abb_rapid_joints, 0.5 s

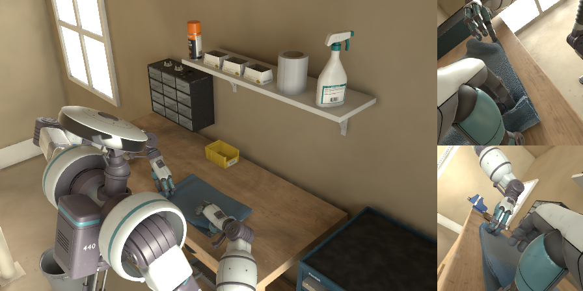R joints 27 24 -31 119 78 -52 -48, 491 105 53, 12 63 -77, 13 76 64, 79, tips 22 9 153, 30 108 155, 6 108 155. L joints 77 82 -81 104 123 -61 -86, 508 432 32, 1 -3 -100, 0 100 -3, 42, tips 22 -26 153, 29 -88 155, 6 -88 154. Torso joints 516. Camera -391 -1009 1255, 57 65 -50, 74 -67 -3
T_ROB_R: MoveAbsJ [26.8,24.1,-31.0,119.2,78.4,-51.7,-48.2], vmax, fine, tool0;
T_ROB_R: g_MoveTo 79.0;
T_ROB_R: Set_thumb [21.5,8.6,153.2];
T_ROB_R: Set_index [30.0,107.9,154.5];
T_ROB_R: Set_middle [5.9,108.0,154.5];
T_ROB_L: MoveAbsJ [77.5,82.4,-81.0,103.7,122.5,-60.5,-85.5], vmax, fine, tool0;
T_ROB_L: g_MoveTo 41.9;
T_ROB_L: Set_thumb [21.8,-25.7,153.2];
T_ROB_L: Set_index [29.4,-87.5,155.0];
T_ROB_L: Set_middle [5.8,-88.5,154.4];
Set_torso [516.0];

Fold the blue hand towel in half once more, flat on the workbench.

T_ROB_R: MoveAbsJ [26.7,24.1,-31.0,119.0,78.6,-51.6,-48.5], vmax, fine, tool0;
T_ROB_R: g_MoveTo 83.8;
T_ROB_R: Set_thumb [22.6,3.2,153.2];
T_ROB_R: Set_index [30.0,108.1,154.5];
T_ROB_R: Set_middle [6.0,108.1,154.6];
T_ROB_L: MoveAbsJ [77.4,82.1,-80.8,104.3,121.8,-60.1,-84.5], vmax, fine, tool0;
T_ROB_L: g_MoveTo 24.7;
T_ROB_L: Set_thumb [21.3,-33.2,153.2];
T_ROB_L: Set_index [29.4,-75.5,154.1];
T_ROB_L: Set_middle [5.8,-78.9,154.3];
